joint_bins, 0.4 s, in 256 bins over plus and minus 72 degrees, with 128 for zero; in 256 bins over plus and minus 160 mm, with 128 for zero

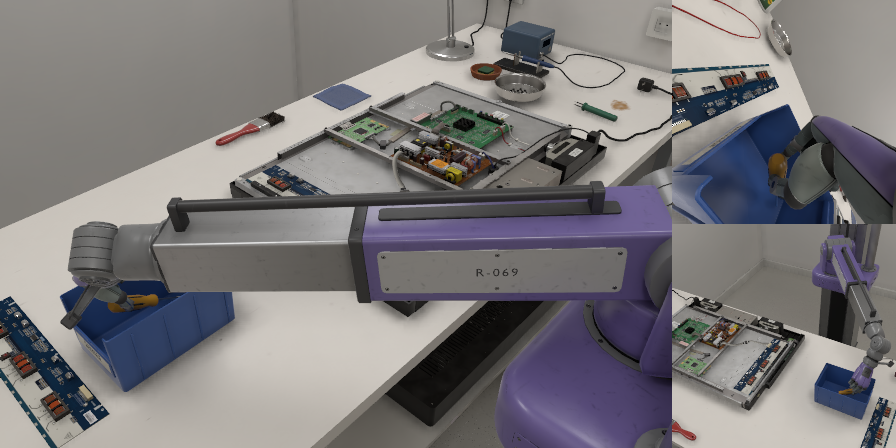R joints -36 83 222 -38 -62 31, 728 368 908, 4 -39 -92, 99 16 -2, 5, tips 16 29 122, 15 64 123, 7 32 74, -8 30 67, -17 30 59. Torso joints 689. Camera -45 626 1596, 57 -56 -59, -71 -70 -2

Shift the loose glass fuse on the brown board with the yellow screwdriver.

128 131 124 117 121 125 0 128 128 128 128 128 128 128 129 129 128 128 129 128 128 129 128
